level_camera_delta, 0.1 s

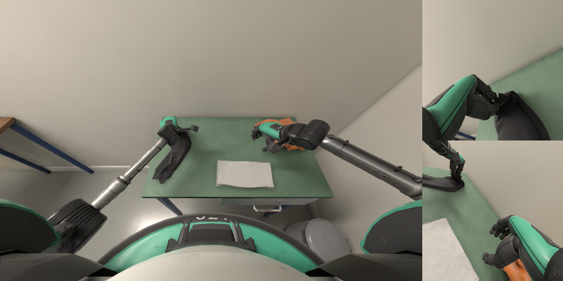R 198 471 329, -4 100 8, -42 -9 90, 46, tips 15 16 125, 21 77 125, 4 78 125, -13 78 122, -28 80 109. L -185 558 473, -9 95 29, 26 31 -92, 0, tips 15 -37 124, 22 -50 125, 4 -48 125, -12 -47 122, -27 -49 109. Base. Head 0 53. Camera 1420, 0 81 59, 100 0 0

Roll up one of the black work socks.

R500500500500500500499t500500500i500499500m500500500r500500500l500499500 L515518467513497504500t501485495i498509497m500505498r500499500l500499500 B500500500 E500500
